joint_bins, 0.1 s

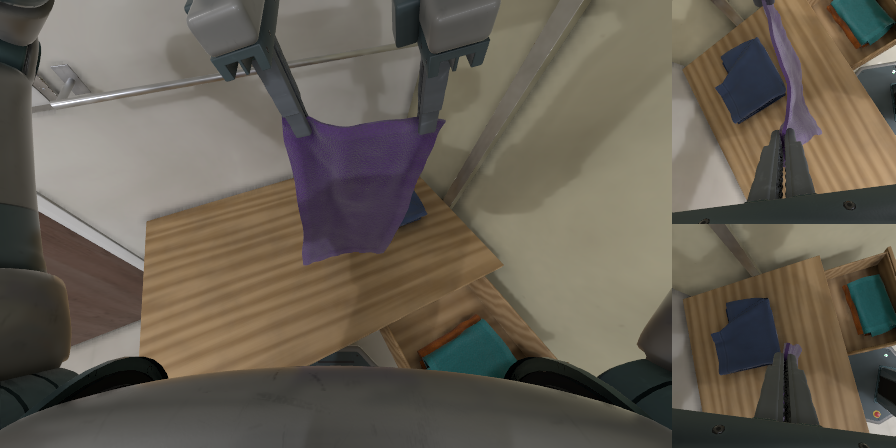R joints 131 27 -92 120 118 -102 0, 448 -136 1296, 21 -25 -94, -98 -4 -21, 3. L joints 106 28 -60 124 109 -100 12, 441 51 1296, 21 -25 -95, -98 -4 -21, 4. Torso joints 767. Base. Head 0 54. Camera 129 -1 1481, 58 0 -82, 0 -100 0

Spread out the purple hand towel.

129 127 129 129 129 128 130 1 129 129 129 130 129 128 129 0 128 119 132 134 128 128
